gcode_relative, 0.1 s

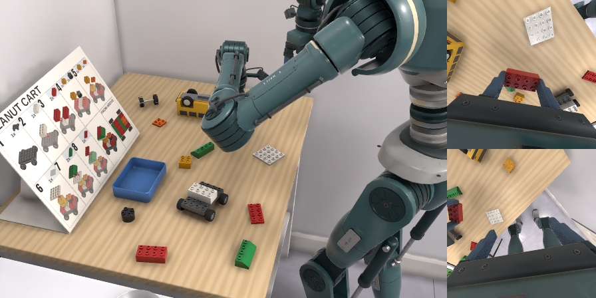R 352 14 214, 0 0 -100, 0 -100 0, 110. L 403 227 103, 1 2 -100, -87 50 0, 63. Base. Camera -422 977 840, 61 -53 -59, -66 -76 1

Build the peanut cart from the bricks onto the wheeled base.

T2 G91 G1 X0.0 Y0.0 Z0.0 A0.0 B0.0 C0.0 S50.4
M100 (base) -2.0 3.3 0.4
